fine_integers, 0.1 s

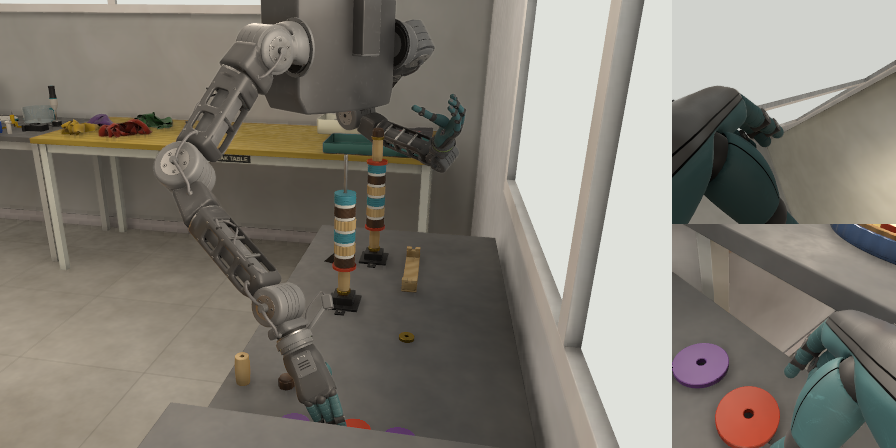R 500 -456 41, 20 33 -92, 86 -52 0, 46, tips 15 5 124, 15 89 125, 6 44 74, -10 40 66. L 204 150 492, -18 -76 63, -96 -2 -29, 96, tips 15 12 123, 21 -106 124, 4 -106 125, -13 -107 122. Base. Camera 1085 -1022 695, -68 65 -34, 69 73 1
50048,-45585,4149,-25302,-14296,-5030,4650,1513,480,12407,1486,8893,12549,610,4367,7444,-1000,4037,6620,20410,15019,49183,4589,-8936,15971,9600,1505,1199,12309,2111,-10566,12423,399,-10620,12530,-1254,-10690,12154,0,0,0

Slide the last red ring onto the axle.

50281,-45132,3841,-25303,-14300,-5017,4649,1506,460,12403,1455,8850,12481,612,4368,7454,-998,4035,6659,20427,15035,49185,4582,-8939,15973,9600,1501,1195,12309,2112,-10563,12425,399,-10617,12531,-1257,-10692,12153,-4,6,-1
